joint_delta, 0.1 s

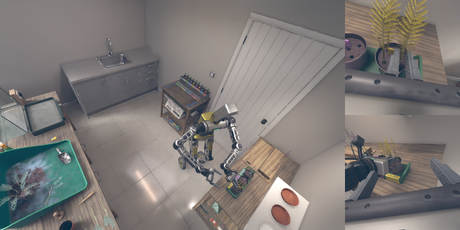R joints 101 66 -114 97 -3 20 -89, 568 -209 187, 61 75 -26, 77 -63 0, 110. L joints 71 -8 -82 58 4 -86 -91, 642 -20 88, 84 33 -44, 37 -93 0, 13. Torso joints 385. Base. Camera 805 -892 1475, -62 30 -73, 33 94 11

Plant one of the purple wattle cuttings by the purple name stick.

L500504500517500486501500 B500500500
